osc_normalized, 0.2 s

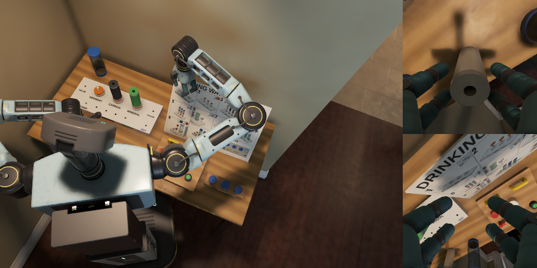R 402 -312 311, 0 0 -100, -92 -38 0, 38, tips 19 -27 131, 19 28 131, -19 27 131, -19 -27 131. L 343 108 100, -1 0 -100, -93 -37 1, 44, tips 18 30 131, 19 -30 131, -19 -30 131, -19 30 131. Base. Camera -250 -197 1322, 40 -14 -91, -16 -98 8

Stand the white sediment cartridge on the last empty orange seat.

[0.000, 0.000, 0.000, 0.000, 0.000, 0.000, 0.32, 0.000, 0.000, 0.000, 0.000, 0.000, 0.000, 0.000, 0.000, 0.000, 0.000, 0.000, 0.000, 0.000, 0.000, 0.000, 0.000, 0.000, 0.000, 0.21, 0.000, 0.000, 0.000, 0.000, 0.000, 0.000, 0.000, 0.000, 0.000, 0.000, 0.000, 0.000, 0.000, 0.000, 0.000]
